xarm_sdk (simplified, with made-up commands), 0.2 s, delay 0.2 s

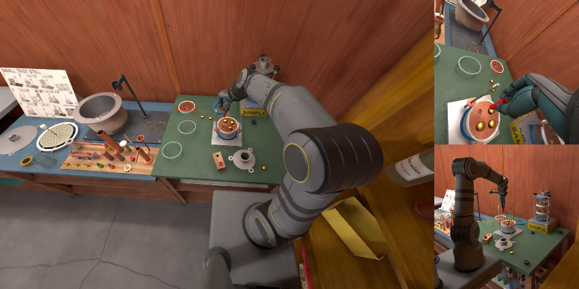R 483 162 216, -1 0 -100, 80 59 0, 10, tips 13 27 104, 17 48 105, 3 50 105. Base. Camera 9 163 667, 54 3 -84, 6 -100 0
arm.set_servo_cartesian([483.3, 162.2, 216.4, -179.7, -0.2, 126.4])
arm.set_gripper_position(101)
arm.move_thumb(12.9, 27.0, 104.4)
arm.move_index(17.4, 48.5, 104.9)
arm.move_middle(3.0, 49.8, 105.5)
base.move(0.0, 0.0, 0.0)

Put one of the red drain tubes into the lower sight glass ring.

arm.set_servo_cartesian([492.5, 164.8, 146.8, -179.9, 0.1, 129.8])
arm.set_gripper_position(0)
arm.move_thumb(13.0, 36.8, 101.5)
arm.move_index(17.0, 43.4, 103.1)
arm.move_middle(3.2, 45.4, 103.9)
base.move(0.1, 0.0, 0.0)
